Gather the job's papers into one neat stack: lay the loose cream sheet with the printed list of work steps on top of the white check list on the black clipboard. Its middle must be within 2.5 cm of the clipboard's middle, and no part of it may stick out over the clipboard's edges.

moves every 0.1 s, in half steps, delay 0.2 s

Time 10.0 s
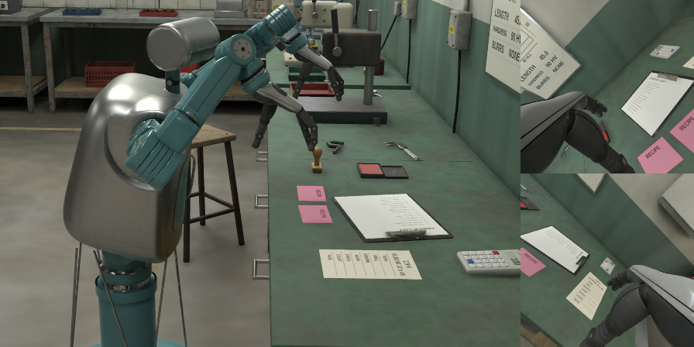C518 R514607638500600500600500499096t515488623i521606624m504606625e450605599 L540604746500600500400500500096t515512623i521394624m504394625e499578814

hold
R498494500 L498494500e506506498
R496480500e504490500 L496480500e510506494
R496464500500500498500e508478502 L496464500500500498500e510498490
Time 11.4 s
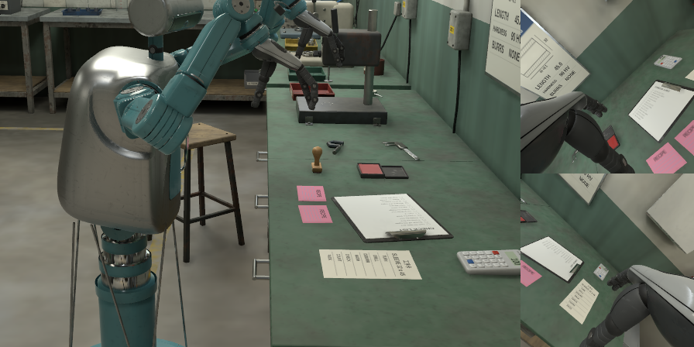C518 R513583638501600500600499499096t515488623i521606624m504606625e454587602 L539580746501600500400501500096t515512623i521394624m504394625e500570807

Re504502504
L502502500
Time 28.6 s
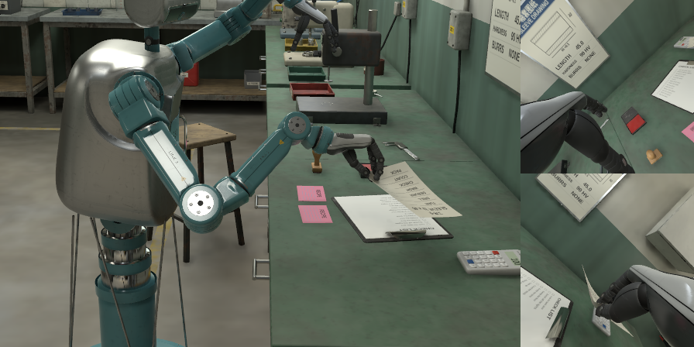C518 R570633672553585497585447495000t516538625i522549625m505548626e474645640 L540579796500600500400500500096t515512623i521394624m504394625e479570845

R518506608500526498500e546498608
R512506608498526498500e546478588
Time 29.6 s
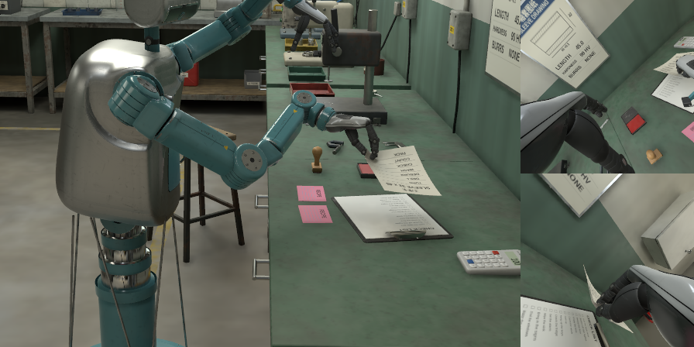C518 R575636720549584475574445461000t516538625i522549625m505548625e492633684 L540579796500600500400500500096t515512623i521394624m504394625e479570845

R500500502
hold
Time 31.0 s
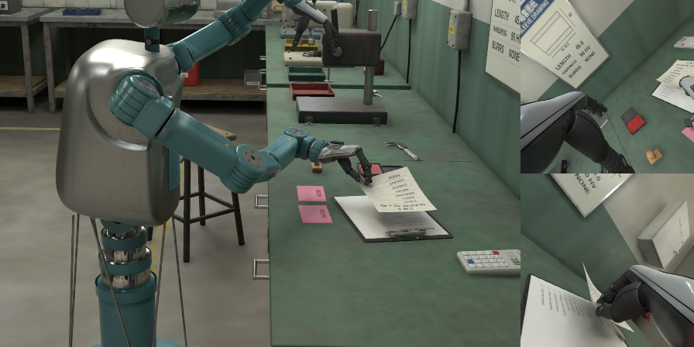C518 R572658722559574469566433466000t515538625i522549625m505548625e491636682 L540579796500600500400500500096t515512623i521394624m504394625e479571845

R494526502500500500500e500500504
R496512502e502500504
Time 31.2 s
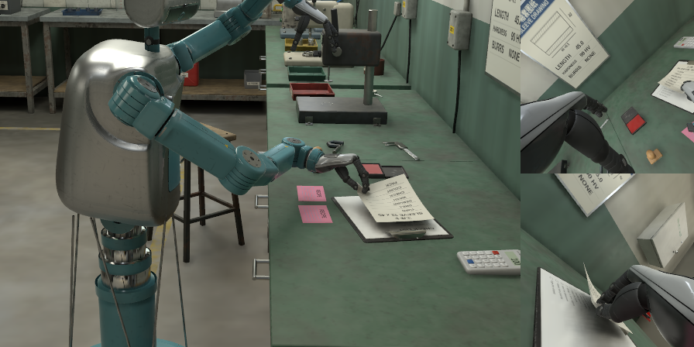C518 R571663723560573469565432466000t515538625i522549625m505548625e490637682 L540579796500600500400500501096t515512623i521394624m504394625e479570845

hold
hold
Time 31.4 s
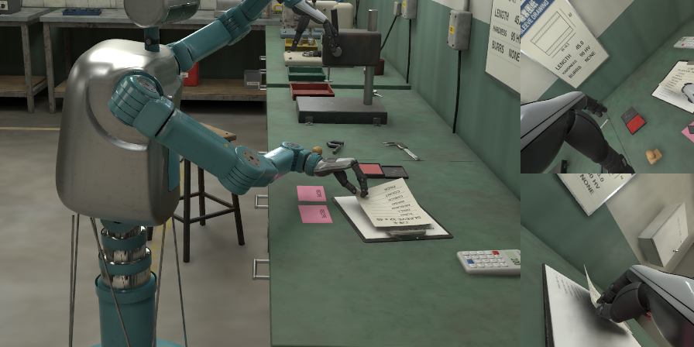C518 R571664723560573469565432466000t515538625i522549625m505548625e490637682 L540579796500600500400500500096t515512623i521394624m504394625e479571845

hold
hold
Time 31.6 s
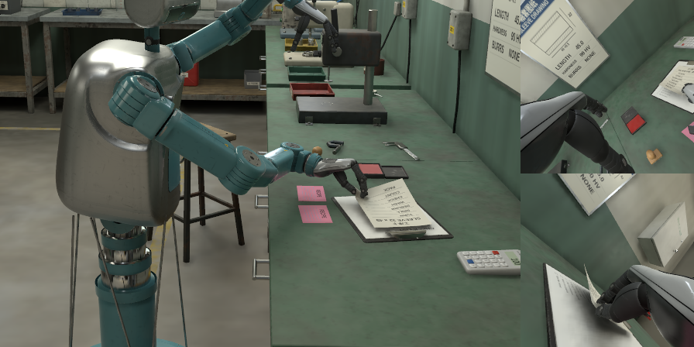C518 R571664723560574469565432466000t515538625i522549625m505548625e490637682 L540579796500600500400500500096t515512623i521394624m504394625e479571845

hold
Rt501512496i498493498m500498499
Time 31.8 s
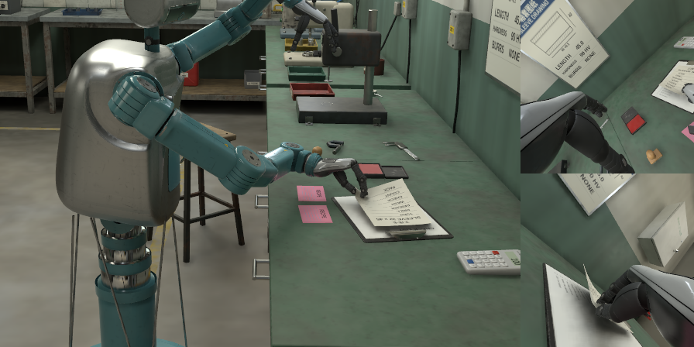C518 R571664723560574469565432466000t515538625i522549625m505548625e490637682 L540579796500600500400500500096t515512623i521394624m504394625e479571845

Rt500501498i499505500m499508500
Rt500487499i500519501m499521500e506492500
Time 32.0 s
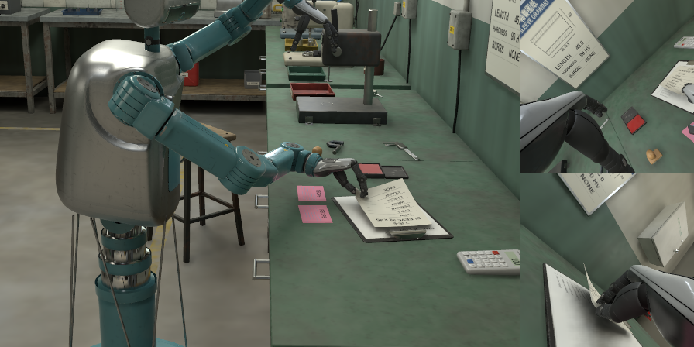C518 R571664723560574469565432466000t515538625i522549625m505548625e490637682 L540579796500600500400500500096t515512623i521394624m504394625e479571845

Rt500482499i500525500m500525500
Rt500482500i500522499
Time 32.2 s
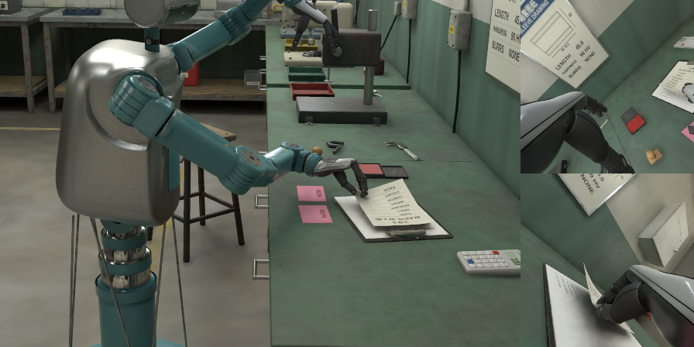C518 R571664723560574469565432466003t515536624i521553627m504556625e491636682 L540579796500600500400500501096t515512623i521394624m504394625e479571845

R500502500t500490500i499512499
hold
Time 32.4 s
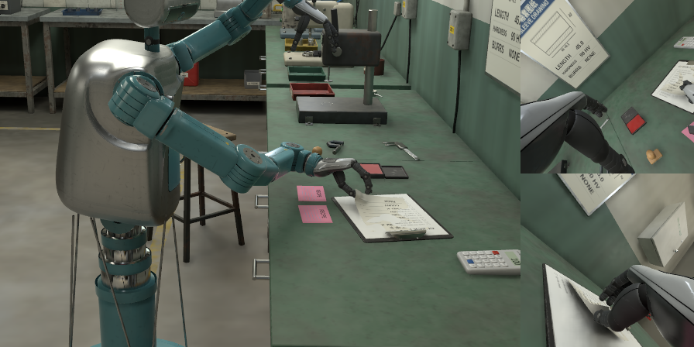C518 R571664723560574469565432466033t515523624i522571626m504572625e491636682 L540579796500600500400500501096t515512623i521394624m504394625e479571845

hold
hold
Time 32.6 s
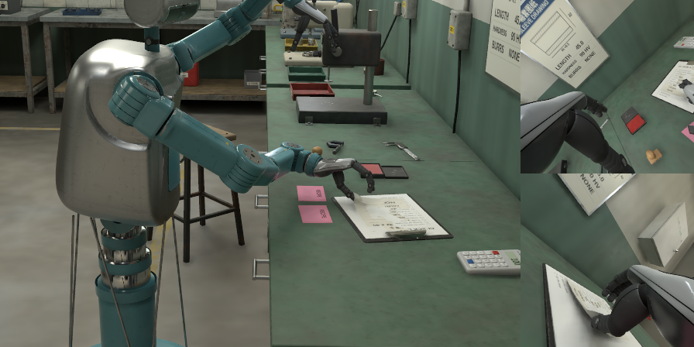C518 R571664723560574469565432466040t515519624i521575626m504574625e491636682 L540579796500600500400500501096t515512623i521394624m504394625e479571845

hold
R494498504
R480494510e504496500
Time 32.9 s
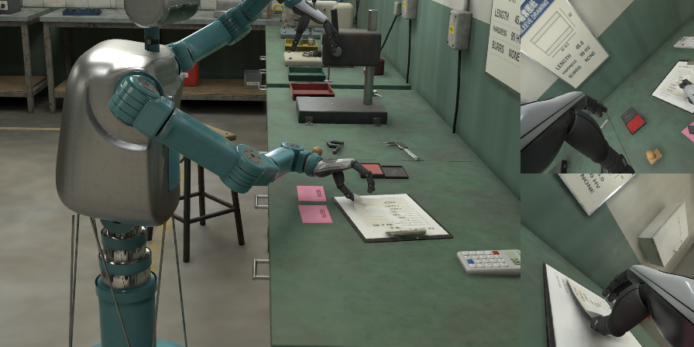C518 R571664723560574469565432466041t515519624i521575626m504574625e491636682 L540579796500600500400500500096t515512623i521394624m504394625e479571845

R466484518500500502500e504494498
R454468524502500504500e504496500
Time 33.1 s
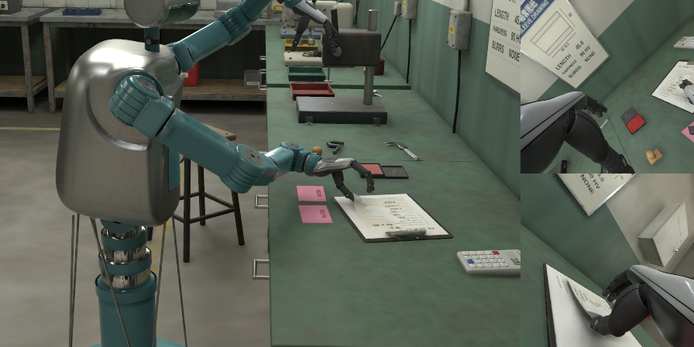C518 R569664724560574469565432466041t515519624i521575626m504574625e491635682 L540579796500600500400500500096t515512623i521394624m504394625e479571845

R446452528504500508500e510486502
R446436528506502510500e520468504
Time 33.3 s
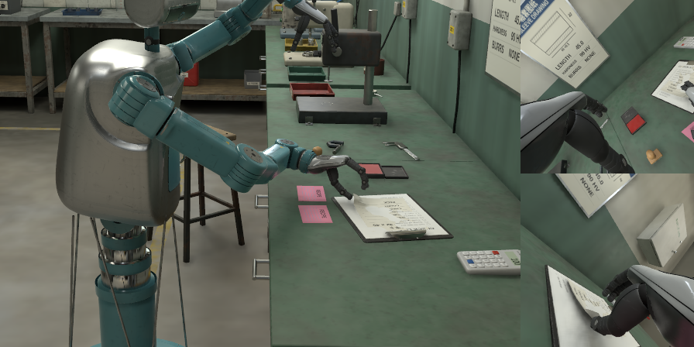C518 R564661726559575470566433466041t515519624i521575626m504574625e491635682 L540579796500600500400500500096t515512623i521394624m504394625e479571845

R452426526506502512500e524458508
R458426524506500514500e514472514
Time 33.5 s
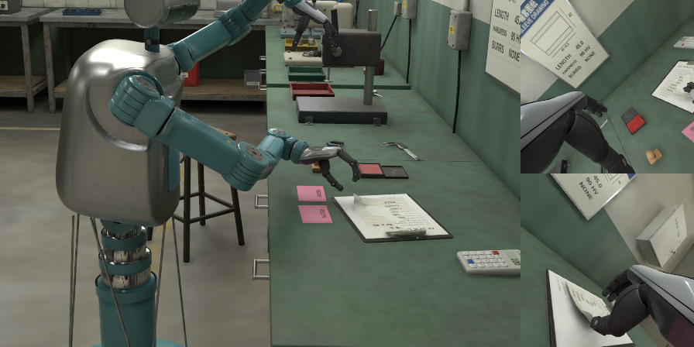C518 R558654729557577471568436464041t515519624i521575626m504574625e493632682 L540579796500600500400500500096t515512623i521394624m504394625e479571845

R466432520506500514500e486514526
R476442514504500510500e468540536
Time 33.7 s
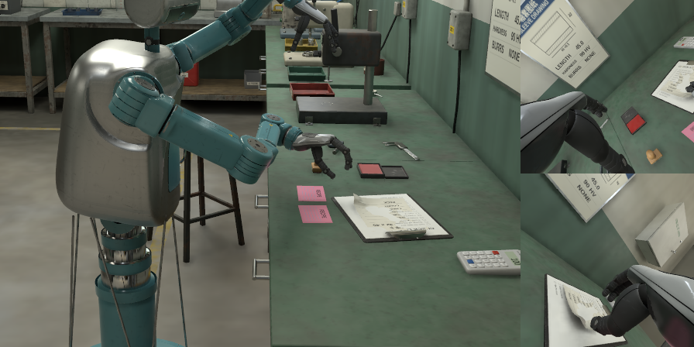C518 R553647732553581473572441463041t515519624i521575626m504574625e495629683 L540579796500600500400500500096t515512623i521394624m504394625e479571845

R484462506502502506500i500499500e472536532
R494482502e486516518
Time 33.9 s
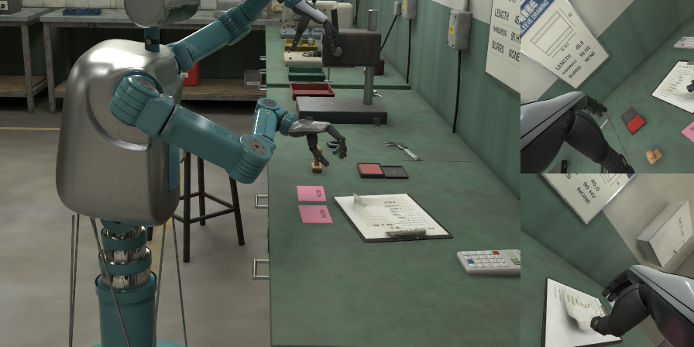C518 R550640734549583475574445462041t515519624i521575626m504574625e492633686 L540579796500600500400500501096t515512623i521394624m504394625e479570845

hold
R500500500500500500500
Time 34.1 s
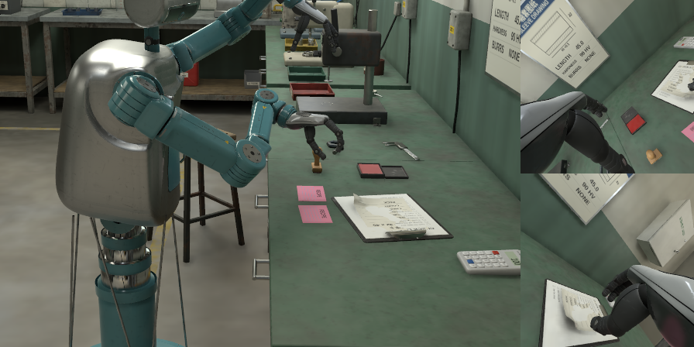C518 R549638734548584475575446461040t515519624i521574626m504574625e491634688 L540579796500600500400500500096t515512623i521394624m504394625e479571845

hold
hold
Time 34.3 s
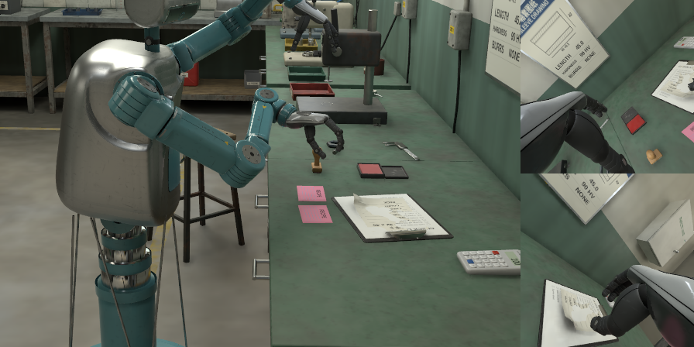C518 R549638734548584475574446461040t515519624i521574626m504574625e490635689 L540579796500600500400500500096t515512623i521394624m504394625e479571845

R516510492e506494488
R534520482e514486476
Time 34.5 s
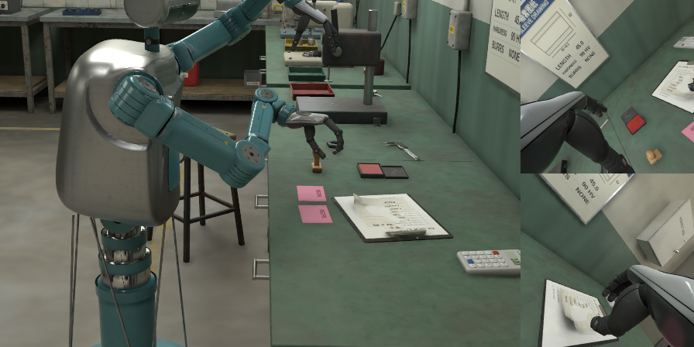C518 R549638734548584475575446461040t515519624i521574626m504574625e490635689 L540579796500600500400500501096t515512623i521394624m504394625e479571845

R550530472498500498500e520482466
R560540468e518482464
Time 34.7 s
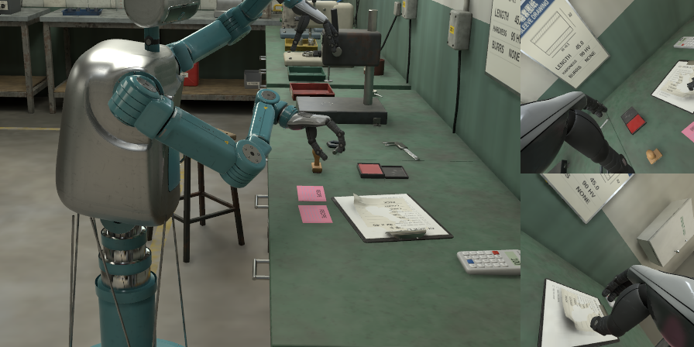C518 R553640732548584475574446461040t515519624i521574626m504574625e491633686 L540579796500600500400500501096t515512623i521394624m504394625e479570845

R562548466e510490470
R558554468e500502480
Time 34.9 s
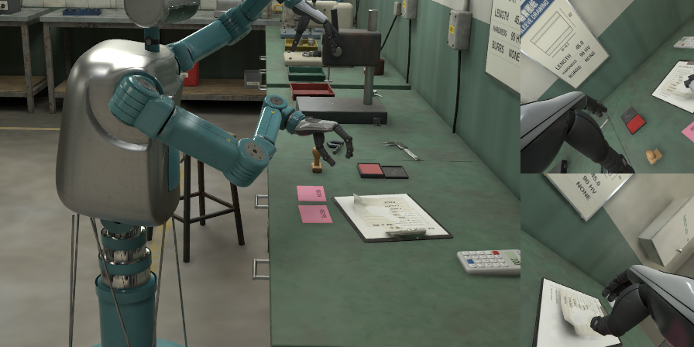C518 R557643730549583474574445462040t515519624i521574626m504574625e493633685 L540579796500600500400500500096t515512623i521394624m504394625e479571845

R548562474e498508486
R540566478500500498500e496508492
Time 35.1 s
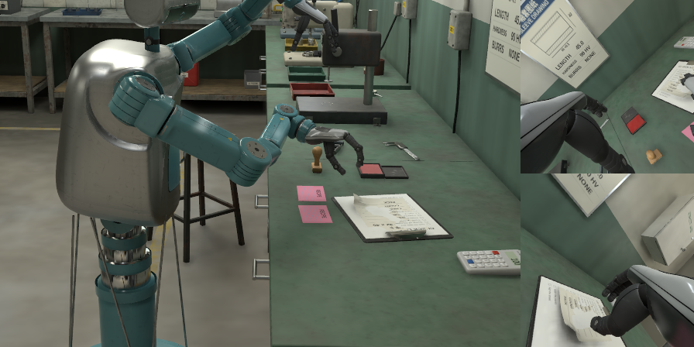C518 R565650725549583474574445462040t515519624i521574626m504574625e494631681 L540579796500600500400500500096t515512623i521394624m504394625e479570845

R528562484e494510498
R516552492
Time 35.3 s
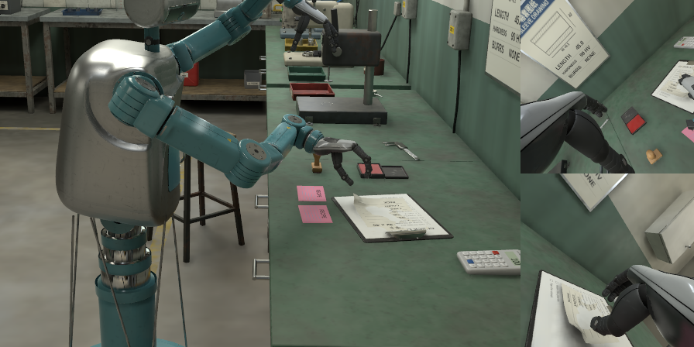C518 R569655724549583474574445462040t515519624i521574626m504574625e494632680 L540579796500600500400500500096t515512623i521394624m504394625e479571845

R508538498
R504526498
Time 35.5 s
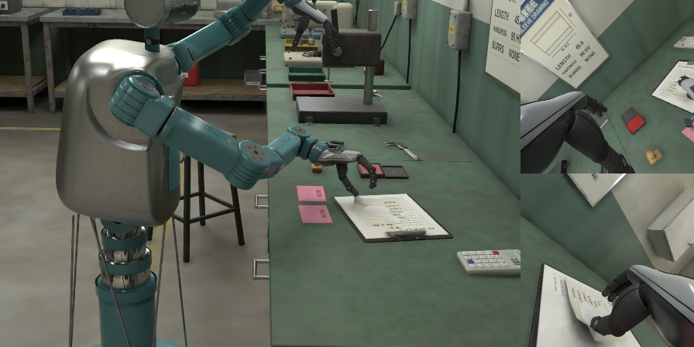C518 R572663722549583474573444461040t515519624i521574626m504574625e493633681 L540579796500600500400500500096t515512623i521394624m504394625e479571845

R500514500
hold
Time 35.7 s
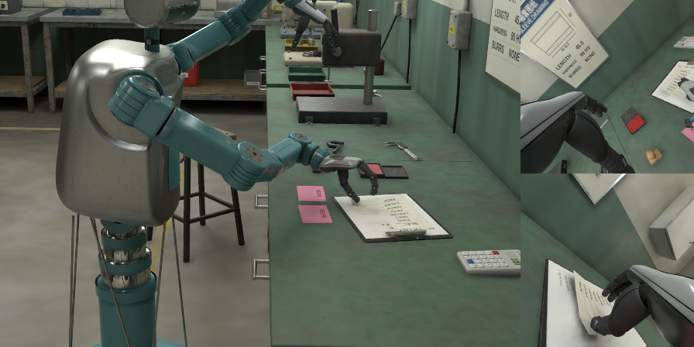C518 R572666722549583474573444462040t515519624i521574626m504574625e492634681 L540579796500600500400500500096t515512623i521394624m504394625e479571845

hold
hold
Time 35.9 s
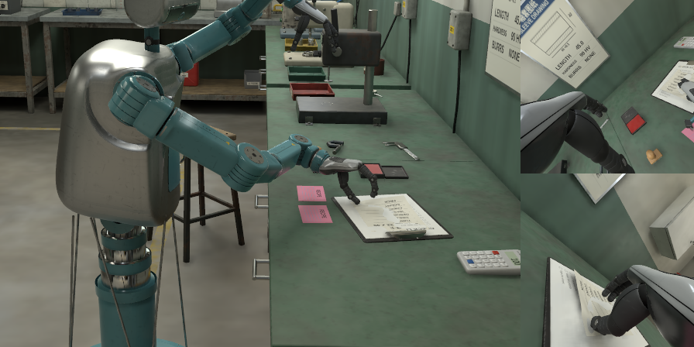C518 R572666722549583474573444462039t515520624i521574626m504574625e492635681 L540579796500600500400500501096t515512623i521394624m504394625e479571845

hold
R496480502500498500500
R490458506
R476438512
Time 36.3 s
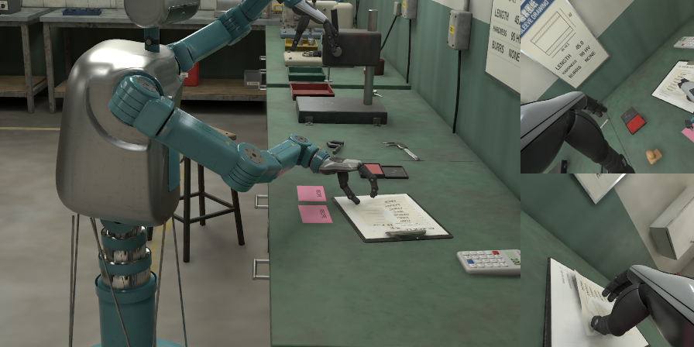C518 R572666722549583474574444462039t515520624i521574626m504574625e492635681 L540579796500600500400500501096t515512623i521394624m504394625e479571845

R460428520
R446428528e510482506
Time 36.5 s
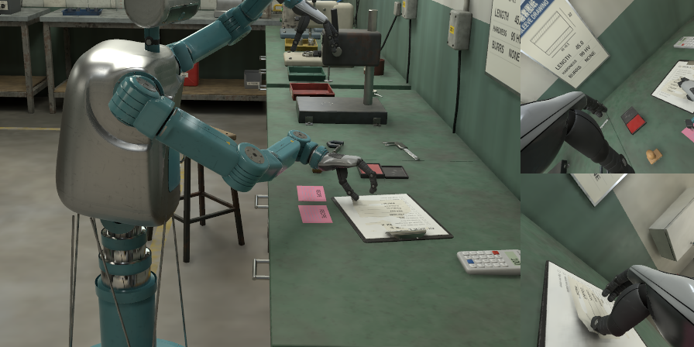C518 R571662723550583474574444462040t515519624i521574626m504574625e493634680 L540579796500600500400500501096t515512623i521394624m504394625e479571845

R440434532502500502500e510480512
R440442534e514472516
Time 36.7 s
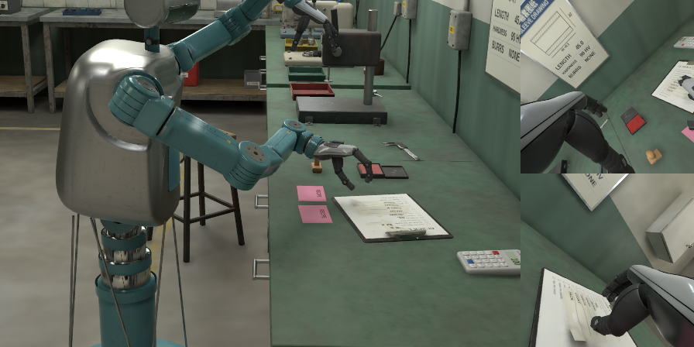C518 R566652725550583475574444462040t515519624i521574626m504574625e494632680 L540579796500600500400500501096t515512623i521394624m504394625e479571845

R442452534e508480522
R450462530e478528540
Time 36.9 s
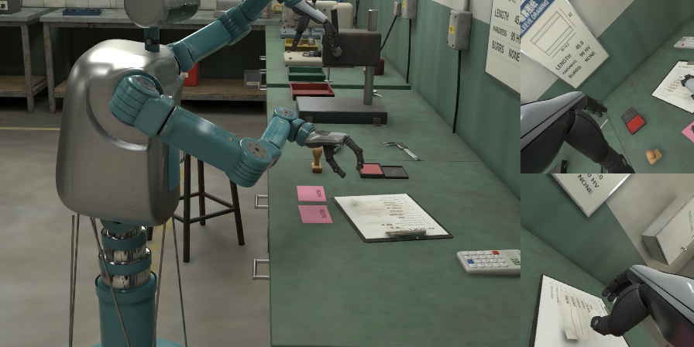C518 R559646729549584476574445462040t515519624i521574626m504574625e495629681 L540579796500600500400500501096t515512623i521394624m504394625e479571845

R460472520500502502500e460552546
R478486508e472534530
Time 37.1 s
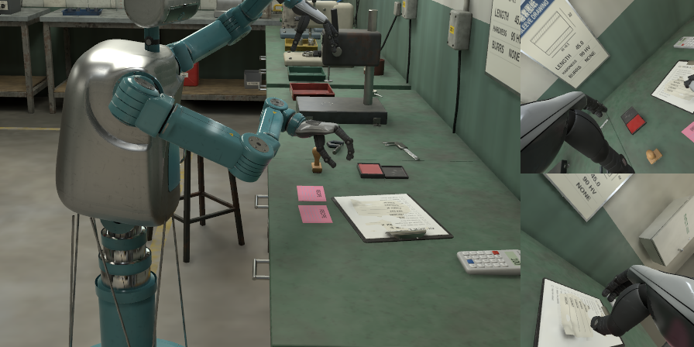C518 R553641732550583476574445462040t515519624i521574626m504574625e494631685 L540579796500600500400500501096t515512623i521394624m504394625e479571845

hold
hold
